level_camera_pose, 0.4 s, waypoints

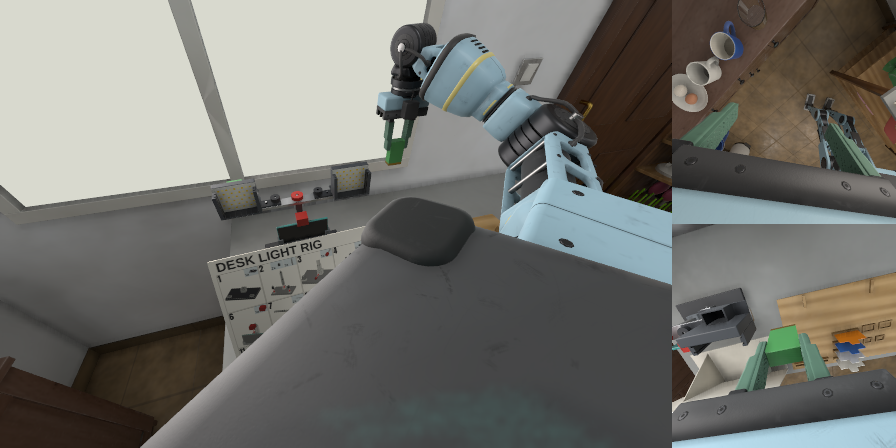R 157 276 603, 0 100 0, 96 0 27, 37. L -559 225 -229, 0 100 0, 66 0 75, 110. Base. Head -49 43. Camera 1440, 0 68 73, 100 0 0
R539569401500600500596500527037 L360556193500600500566500575110 B500500500 E500500

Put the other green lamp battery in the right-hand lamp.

R517562405501600500596499527001
